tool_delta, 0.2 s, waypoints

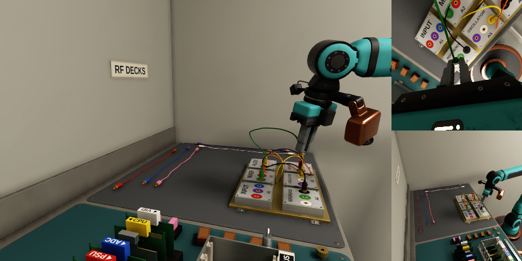R 281 172 637, -12 97 20, 85 0 52, 12. Base. Camera 342, 0 19 98, 100 1 0

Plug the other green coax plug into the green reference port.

R445496518508509474488 B499500500
